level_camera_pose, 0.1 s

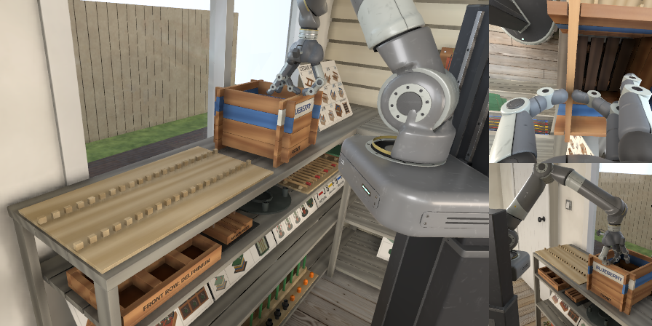R 205 228 1170, 0 100 0, -85 0 53, 5, tips 0 -16 158, 30 102 174, 0 12 161, -30 99 175. Base. Camera 448, 2 39 92, 100 -6 0
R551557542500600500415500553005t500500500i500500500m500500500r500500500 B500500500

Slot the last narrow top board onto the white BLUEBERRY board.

Rt500499500i500501500m500501500
